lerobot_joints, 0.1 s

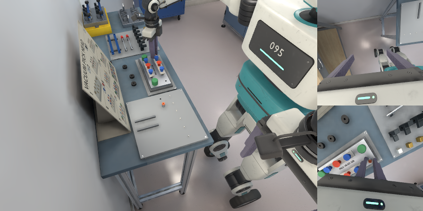R joints 81 90 -87 104 -92 85 -126, 362 -498 36, 0 0 -100, -64 -77 0, 23. L joints 143 62 -115 119 -58 99 -125, 340 275 250, 0 0 -100, 0 -100 0, 128. Torso joints 363. Base. Camera 568 323 653, -16 -60 -78, -95 30 -4
{"right_j1.pos": 81.0, "right_j2.pos": 90.3, "right_j3.pos": -86.7, "right_j4.pos": 104.4, "right_j5.pos": -91.6, "right_j6.pos": 84.6, "right_j7.pos": -125.8, "right_grip.pos": 18, "left_j1.pos": 143.1, "left_j2.pos": 61.6, "left_j3.pos": -114.7, "left_j4.pos": 119.1, "left_j5.pos": -58.2, "left_j6.pos": 98.8, "left_j7.pos": -125.4, "left_grip.pos": 100, "t1.pos": 363.3, "forward.pos": 0.0, "left.pos": 0.0, "turn_left.pos": 0.0}

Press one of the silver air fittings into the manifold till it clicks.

{"right_j1.pos": 80.8, "right_j2.pos": 90.2, "right_j3.pos": -86.9, "right_j4.pos": 104.3, "right_j5.pos": -91.7, "right_j6.pos": 84.2, "right_j7.pos": -125.8, "right_grip.pos": 18, "left_j1.pos": 143.1, "left_j2.pos": 61.6, "left_j3.pos": -114.7, "left_j4.pos": 119.1, "left_j5.pos": -58.2, "left_j6.pos": 98.8, "left_j7.pos": -125.4, "left_grip.pos": 100, "t1.pos": 363.3, "forward.pos": 0.1, "left.pos": -0.1, "turn_left.pos": 0.0}
